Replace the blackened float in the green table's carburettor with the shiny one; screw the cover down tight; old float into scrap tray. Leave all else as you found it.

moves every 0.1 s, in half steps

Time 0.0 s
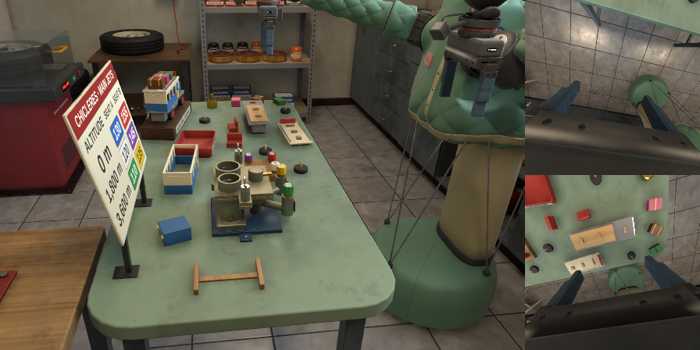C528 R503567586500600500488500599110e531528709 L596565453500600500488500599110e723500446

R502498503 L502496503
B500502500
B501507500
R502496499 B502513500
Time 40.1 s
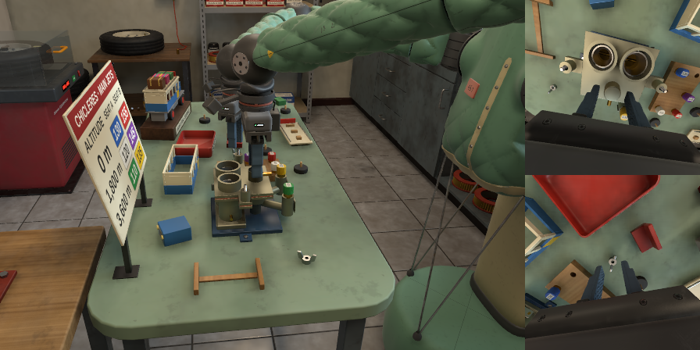C528 R482614515500600500534500594032e531549632 L497598442500600500487500599046e597498376

L503518500
L503508500
hold
hold
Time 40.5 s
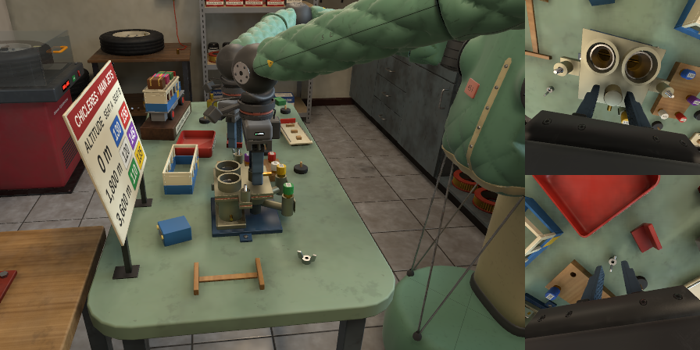C528 R482614515500600500534500594032e531549632 L497601442500600500487500599046e596499375

L501496502498498501460
L501496502498498501460
L502496503500500500460
L502496503500500500460
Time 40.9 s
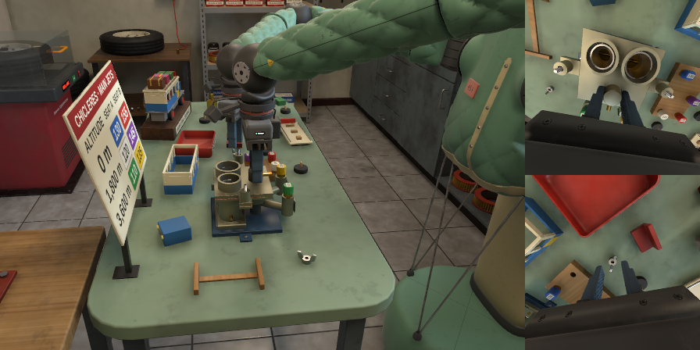C528 R482614515500600500534500594032e531549632 L497601442500600500487500599030e596499376

L501496502500500500490
L501496502500500500490
L501496502500500500490
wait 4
L502484503
R501494502 L502474503
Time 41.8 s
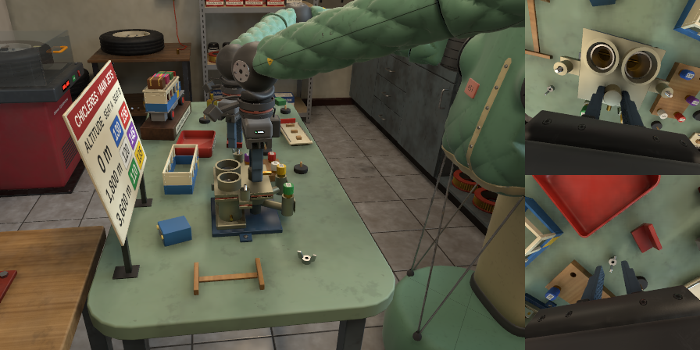C528 R482614515500600500534500594032e531549632 L497599442500600500487500599030e596498376

R501476502 L501466502
R503452500 L503464500
R503424500 L504462502
R503404500500500500496 L502464503
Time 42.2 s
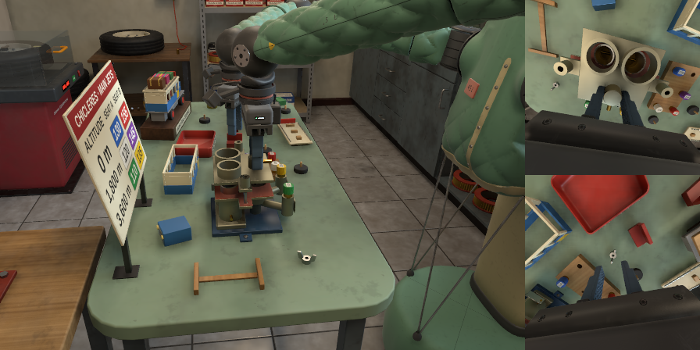C528 R482603514500600500534500594032e531545632 L497592442500600500487500599030e598496376

R505398487e497458472 L501460502
R509402464e492454451 L502454496
R516434430 L509456471
R520466404 L515464442
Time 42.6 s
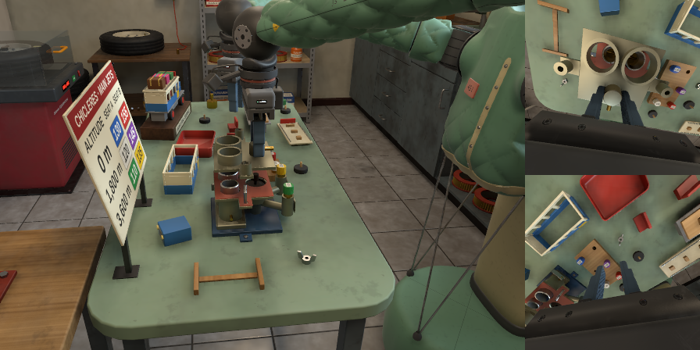C528 R485586503500600500533500594028e531535624 L498584437500600500487500599030e602494374

R522490393 L521478419
R524496392 L524492409e534532454
R524498392500500500500 L526496403
R523496395 L526494405
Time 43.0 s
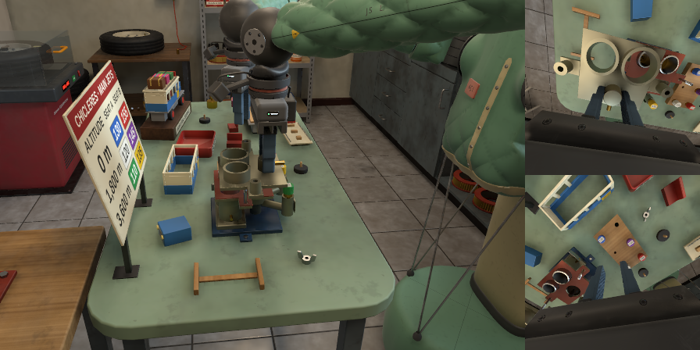C528 R489586480500600501534499594028e527534604 L503583417500600500487500599030e613498364

R525496397e491502391 L527494407
R525496397 L525496408
R523494395 L523494412
R522498396 L521494419
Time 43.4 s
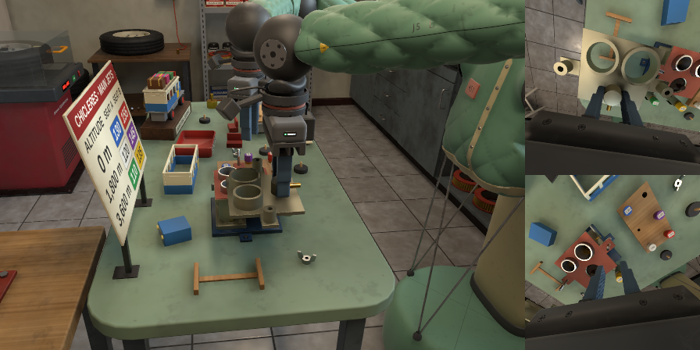C528 R494585456500600501534499594028e526533582 L508583397500600500487500599030e625504355

R519512406 L514494441
R518524421 L511494463
R511532457 L507496485
R507534485
